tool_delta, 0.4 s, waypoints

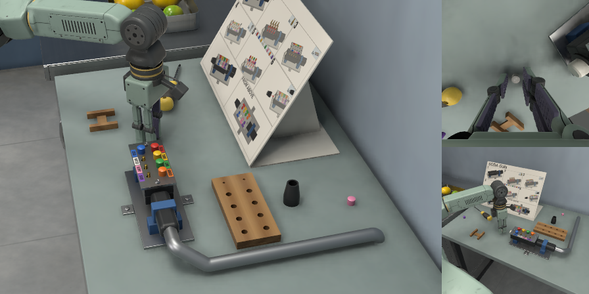R -141 881 1230, 0 100 1, -44 0 -90, 28. Camera 905, 0 60 80, 100 0 0

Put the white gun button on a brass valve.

R500500500500500500472
